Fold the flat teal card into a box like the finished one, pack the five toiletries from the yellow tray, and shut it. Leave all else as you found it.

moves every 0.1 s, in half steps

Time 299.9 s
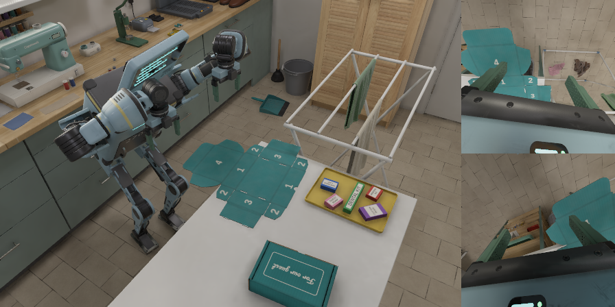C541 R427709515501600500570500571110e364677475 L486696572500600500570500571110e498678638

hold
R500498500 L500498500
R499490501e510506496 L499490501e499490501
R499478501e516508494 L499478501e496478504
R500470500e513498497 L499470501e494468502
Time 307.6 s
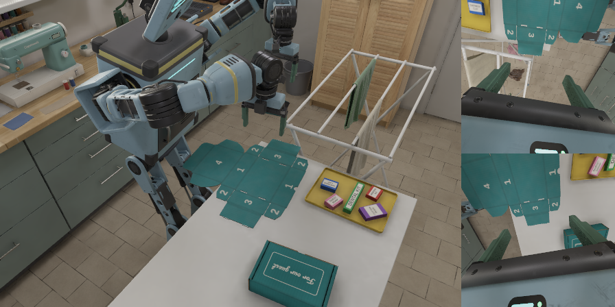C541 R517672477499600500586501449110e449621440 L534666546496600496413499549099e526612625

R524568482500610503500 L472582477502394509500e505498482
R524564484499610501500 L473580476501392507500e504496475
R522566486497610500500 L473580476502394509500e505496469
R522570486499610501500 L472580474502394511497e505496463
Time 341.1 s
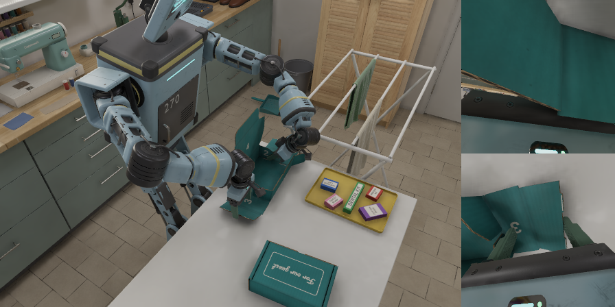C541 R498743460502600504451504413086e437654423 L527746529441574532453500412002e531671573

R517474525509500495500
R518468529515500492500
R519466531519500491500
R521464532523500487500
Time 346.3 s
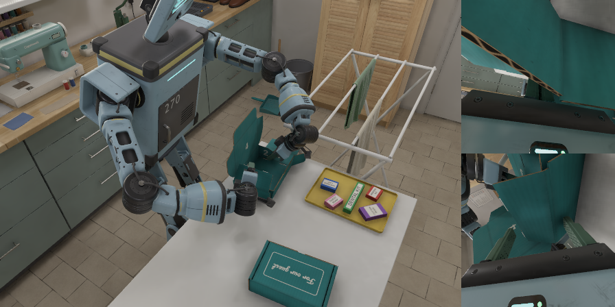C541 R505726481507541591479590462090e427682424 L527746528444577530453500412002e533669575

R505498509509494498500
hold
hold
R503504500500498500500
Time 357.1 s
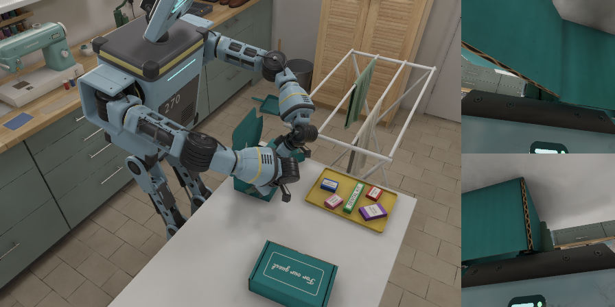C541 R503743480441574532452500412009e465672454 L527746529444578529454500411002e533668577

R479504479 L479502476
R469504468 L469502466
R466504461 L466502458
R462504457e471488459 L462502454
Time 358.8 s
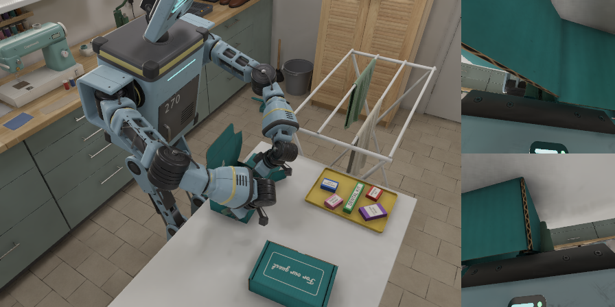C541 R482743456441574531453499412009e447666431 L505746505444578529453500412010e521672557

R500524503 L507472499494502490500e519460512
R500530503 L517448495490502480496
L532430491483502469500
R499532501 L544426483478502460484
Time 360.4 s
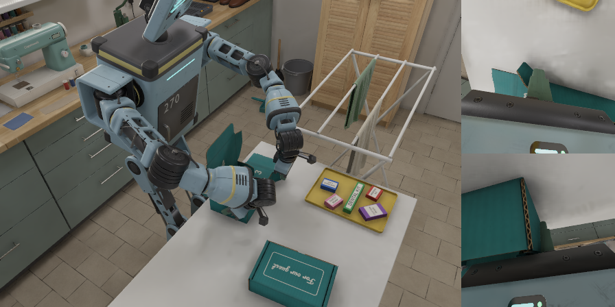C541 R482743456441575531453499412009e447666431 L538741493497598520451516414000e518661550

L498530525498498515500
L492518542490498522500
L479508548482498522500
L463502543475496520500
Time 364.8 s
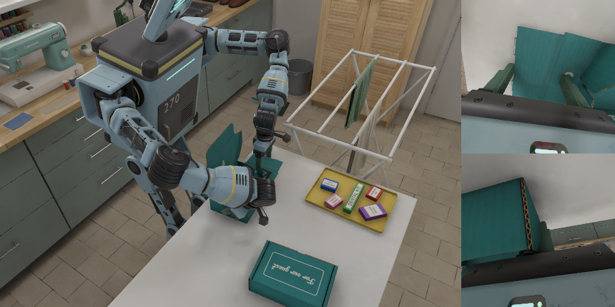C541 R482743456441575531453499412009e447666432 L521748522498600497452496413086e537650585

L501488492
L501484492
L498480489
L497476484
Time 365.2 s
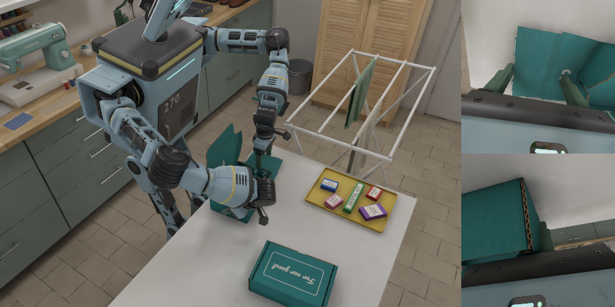C541 R482743456441575531453499412009e447666432 L521744522498600497452496412086e537648586

L493472477496500504500
L489468470491500505500
L484468464485500508500
L483474459481502512500
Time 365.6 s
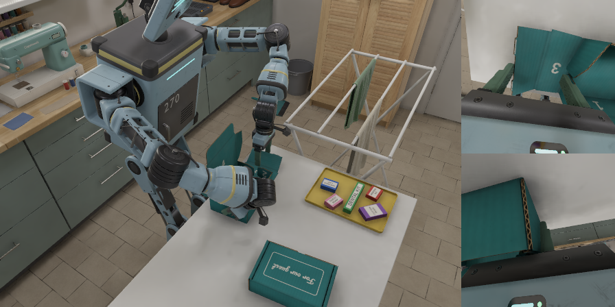C541 R482743456441575531453499412009e447666432 L520738519497600495452494412087e537645587

R500530503 L486488467484502509500
hold
hold
hold
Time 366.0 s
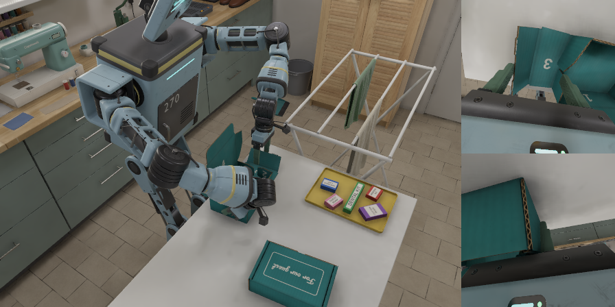C541 R482743456441575531453499412009e447666432 L518734516495599489453488413087e537645587

hold
L503506497497502503500
L508504509499502501500
L516506521503500500500
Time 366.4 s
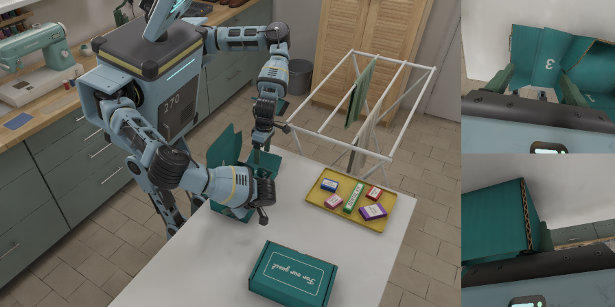C541 R482743456441575531453499412009e447666431 L519735518495599490452489413085e537645588

L521510530506500498500
L518526524507500496500e501500501
L512540513506500498500
L507542505504500499500
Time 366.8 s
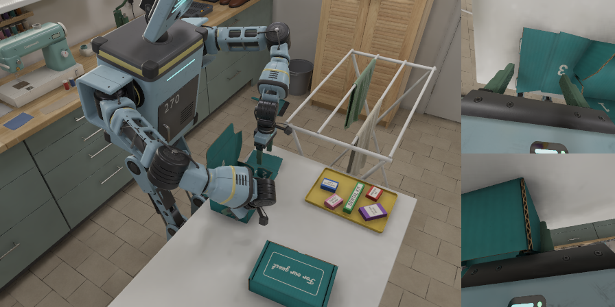C541 R482743456441575531453499412009e447666431 L522741523497600495452494412085e538645589

L506536500
L503524497501500499500
hold
hold
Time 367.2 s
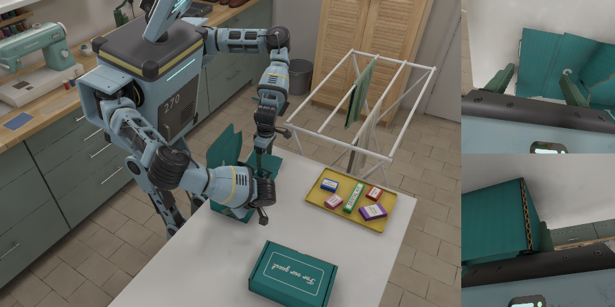C541 R482743456441575531453499412009e447666431 L522744523498600496452495412085e538648588

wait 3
L507506496
hold
L504504496
hold
hold
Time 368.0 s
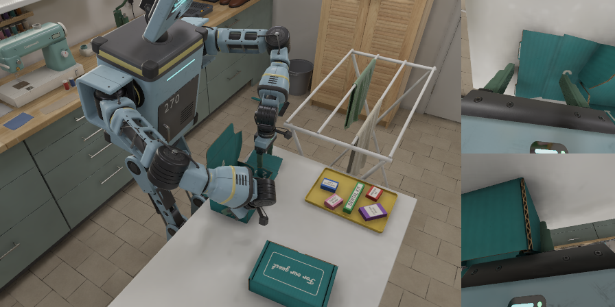C541 R482743456441575531453499412009e447666431 L522744522498600496452495412085e538648587

L501504492
L495504486
L493498483
L494486481499500501500
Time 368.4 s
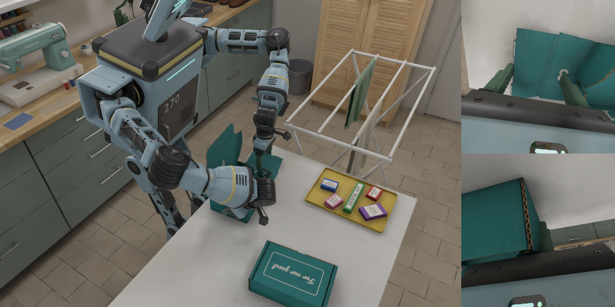C541 R482743456441575531453499412009e447666431 L521744521498600496452496412086e537649586

L492474475494500505500
L488468468488502508500
L484466461482502510500
L483464459477500513500
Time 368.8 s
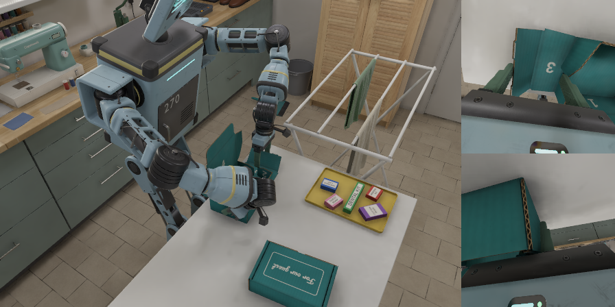C541 R482743456441575531453499412009e447666431 L519737516494599489452488413086e537647587

L483458459473500518500
L481454458475502523500e505502527
L479450452477504526500e503508516
L474448443480506529500
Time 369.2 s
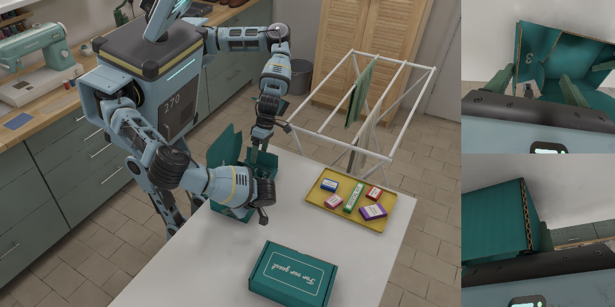C541 R482743456441575531453499412009e447666431 L514727507479594472455465418086e539647592

L471458437483508529500
L470472439484508525500
L479490455485504516500
L490506474490502509500
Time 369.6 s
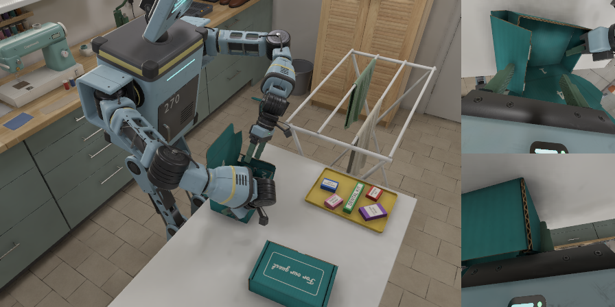C541 R482743456441575531453499412009e447666431 L508720497463586464458450424085e538653589

L501520492493500507500
L507532505496500504500
L514540519497500503500
L518540524496500504500
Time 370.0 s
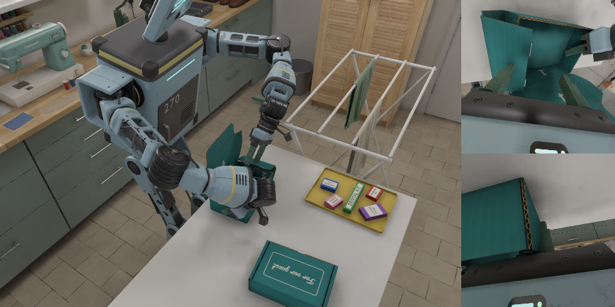C541 R482743456441575531453499412009e447666431 L508724497460582460460445427085e539658592

L515532516
L512522513499500501505
L529508544496496496500
L546500579493492493500
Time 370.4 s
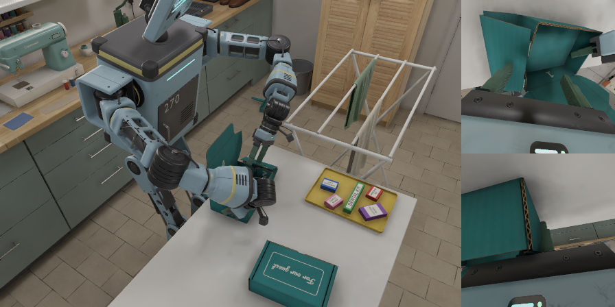C541 R482743456441575531453499412009e447666431 L511728503461581457460443428090e539661599

L543504582489490491500
L526522560486490491500
L506544524486492496500e493518544
L492556497486494502500
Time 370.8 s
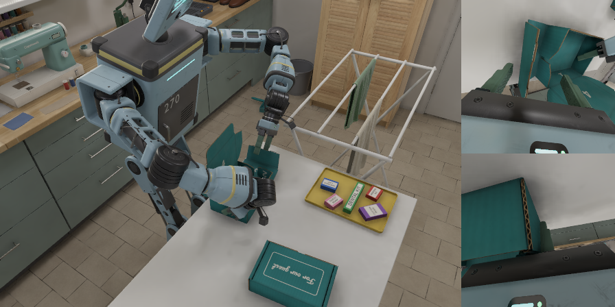C541 R482743456441575531453499412009e447666431 L517731516469579447462438431090e539661616

L487550482490498504500
L487534479493500504500
L494516484
hold
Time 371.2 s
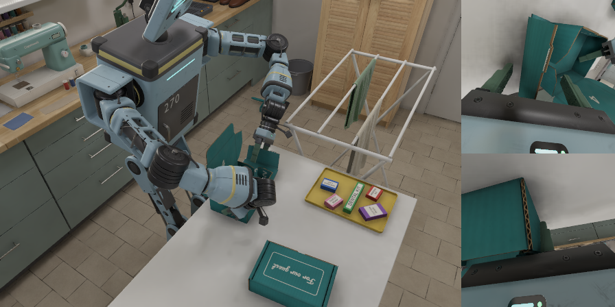C541 R482743456441575531453499412009e447666431 L514739513467574442464433435090e538667615

hold
hold
L493502493
L485498486499500501500
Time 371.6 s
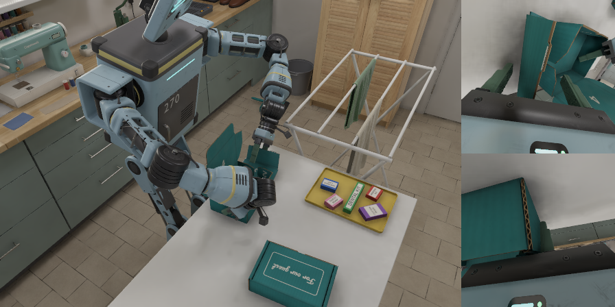C541 R482743456441575531453499412009e447666431 L512738512467574442464433435090e538667614

L483492483496500504500
L487484482497502508500
L490472482495510515500
L494464481493516522500
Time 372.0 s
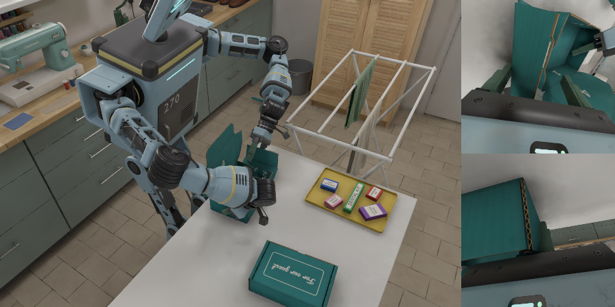C541 R482743456441575531453499412009e447666432 L509733509459569441466428439090e538669613

L494468481488522529500
L494474478485526532500
L493482477484526530500
L492484475487524525500
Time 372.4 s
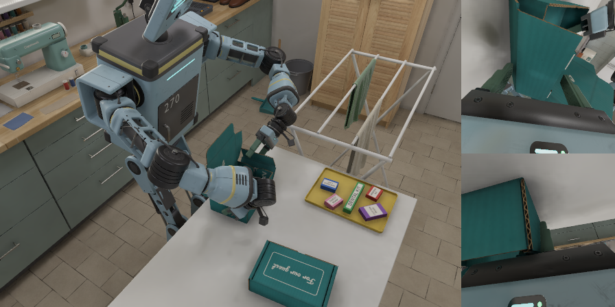C541 R482743456441575531453499412009e447666431 L508728506438555444473418450090e535679610

L490488477493520519500
L491492478496516514500
L494498484498510507500
hold
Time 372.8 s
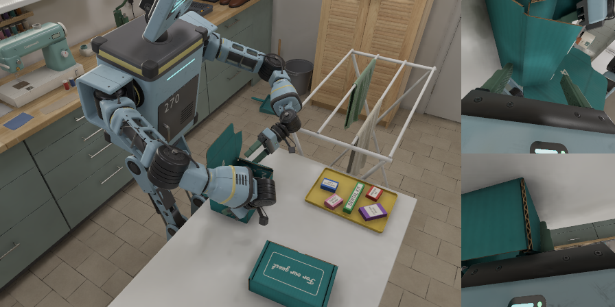C541 R482743456441575531453499412009e447666431 L505726502426546450476413457090e534684603

hold
hold
L504504496501500501470
hold
hold
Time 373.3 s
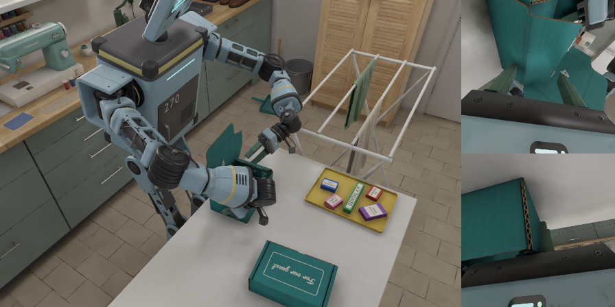C541 R482743456441575531453499412009e447666431 L506726502426546451476413456076e534684602

hold
hold
hold
L500504494501500499496
L500510494509500495500
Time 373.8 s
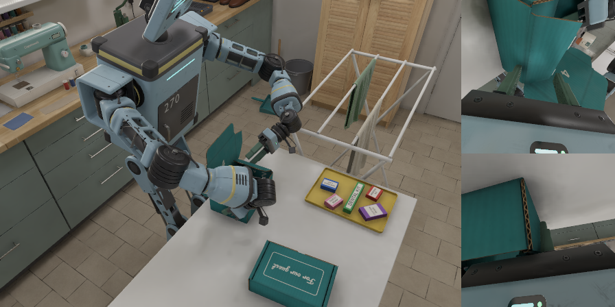C541 R482743456441575531453499412009e447666431 L506727503426547451475414455057e534683602

L500516494522500489490
L500524494540500478500
L498524491553500472493
L498524491562500467500
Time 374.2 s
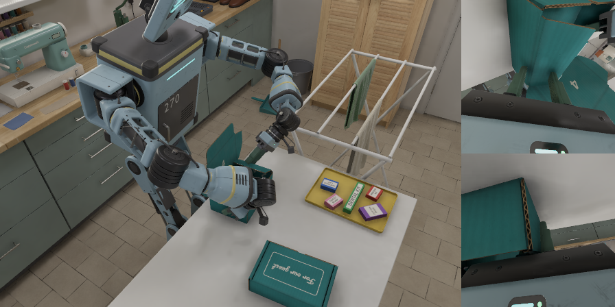C541 R482743456441575531453499412009e447666431 L506730503435568466464433435040e537673594

L499524490563500466494e492418395
L502524493562500467500
L501524492556500472500
L500526494552500478500
